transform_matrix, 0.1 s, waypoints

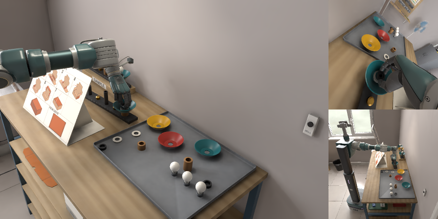R 250 -635 79, 0 1 -100, -99 -14 0, 22, tips 13 29 124, 23 67 125, 6 65 124, -10 41 58, -21 41 52. Base. Camera -910 -245 787, 76 -39 -52, -44 -90 3
matrix: 0.139 -0.990 -0.002 0.250 -0.990 -0.139 0.006 -0.635 -0.006 0.001 -1.000 0.079; gripper: 0.022; thumb: 0.013 0.029 0.124; index: 0.023 0.067 0.125; middle: 0.006 0.065 0.124; ring: -0.010 0.041 0.058; little: -0.021 0.041 0.052
base: 0.000 0.000 0.000

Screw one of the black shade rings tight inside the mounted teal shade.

matrix: -0.531 -0.847 0.002 0.251 -0.847 0.531 0.007 -0.637 -0.007 0.003 -1.000 0.077; gripper: 0.008; thumb: 0.018 0.049 0.117; index: 0.022 0.058 0.123; middle: 0.006 0.059 0.122; ring: -0.011 0.042 0.057
base: 0.000 0.000 -0.001
